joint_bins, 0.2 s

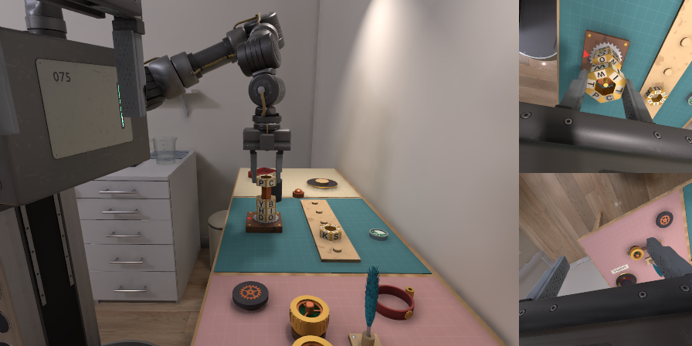R joints -26 141 50 117 -75 44 157, 421 -318 1125, 0 0 -100, 0 100 0, 110. L joints 118 25 -114 121 -67 15 108, 450 178 930, 0 0 -100, 97 25 0, 47. Torso joints 653. Base. Camera 609 -506 1138, -24 93 -27, 97 25 1

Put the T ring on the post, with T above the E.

128 128 128 128 128 128 128 255 120 127 126 128 130 120 128 83 128 128 128 128
